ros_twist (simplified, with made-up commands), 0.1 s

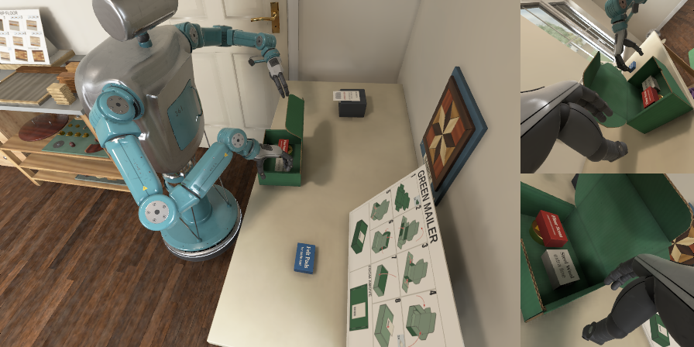R 502 -130 848, 13 -6 -99, 82 57 8, 72, tips 15 4 124, 21 90 126, 4 92 125. L 466 237 918, 34 -25 -91, -37 85 -37, 46, tips 15 -16 125, 21 -78 125, 4 -78 126. Base. Camera 665 -751 1561, -22 63 -74, 97 23 -10

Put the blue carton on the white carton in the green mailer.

right_twist: {linear: {x: 0.027, y: -0.198, z: 0.001}, angular: {x: 0.19, y: 0.24, z: -1.16}}
right_gripper: {position: 0.076}
right_thumb: {thumb_x: 0.000, thumb_y: 0.000, thumb_z: 0.000}
right_index: {index_x: 0.000, index_y: 0.000, index_z: 0.000}
right_middle: {middle_x: 0.000, middle_y: 0.000, middle_z: 0.000}
left_twist: {linear: {x: 0.000, y: 0.000, z: 0.000}, angular: {x: 0.00, y: 0.00, z: 0.00}}
left_gripper: {position: 0.046}
left_thumb: {thumb_x: 0.000, thumb_y: 0.000, thumb_z: 0.000}
left_index: {index_x: 0.000, index_y: 0.000, index_z: 0.000}
left_middle: {middle_x: 0.000, middle_y: 0.000, middle_z: 0.000}
cmd_vel: {linear: {x: 0.000, y: 0.000}, angular: {z: 0.00}}
